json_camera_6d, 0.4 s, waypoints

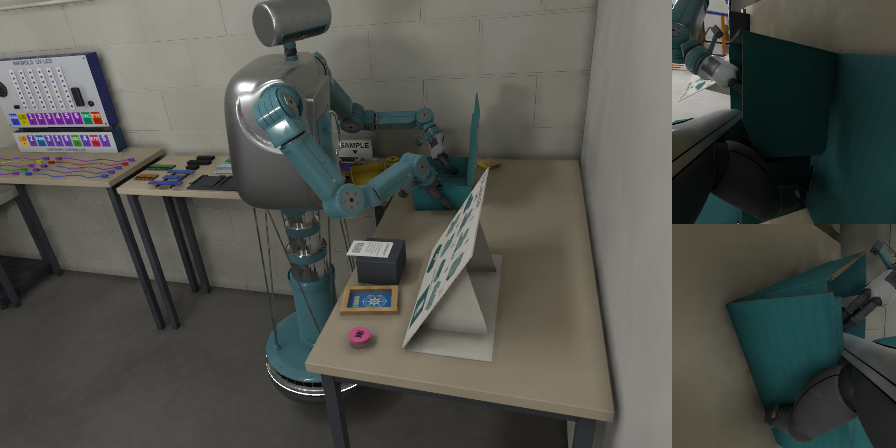R 369 -63 1702, 65 74 16, 17 -35 92, 3, tips 13 35 124, 18 53 122, 5 52 122. L 431 -202 1911, 70 70 12, 33 -47 82, 14, tips 15 -32 124, 21 -61 125, 4 -61 125. Base. Camera 811, -12 -87 -47
{"right": {"position": [0.369, -0.063, 1.702], "rotation": [-0.738, 0.573, 0.357, 0.170, -0.354, 0.920], "gripper": 0.003, "thumb": [0.013, 0.035, 0.124], "index": [0.018, 0.053, 0.122], "middle": [0.005, 0.052, 0.122]}, "left": {"position": [0.431, -0.202, 1.911], "rotation": [-0.633, 0.539, 0.556, 0.326, -0.465, 0.823], "gripper": 0.014, "thumb": [0.015, -0.032, 0.124], "index": [0.021, -0.061, 0.125], "middle": [0.004, -0.061, 0.125]}, "base": [0.000, 0.000, 0.000]}

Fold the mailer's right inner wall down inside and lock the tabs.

{"right": {"position": [0.371, -0.042, 1.705], "rotation": [-0.732, 0.586, 0.348, 0.171, -0.335, 0.926], "gripper": 0.000, "thumb": [0.017, 0.053, 0.117], "index": [0.021, 0.049, 0.121], "middle": [0.005, 0.054, 0.123]}, "left": {"position": [0.433, -0.201, 1.911], "rotation": [-0.635, 0.538, 0.555, 0.326, -0.465, 0.823], "gripper": 0.014, "thumb": [0.015, -0.032, 0.124], "index": [0.021, -0.061, 0.126], "middle": [0.004, -0.061, 0.125]}, "base": [0.000, 0.000, 0.000]}
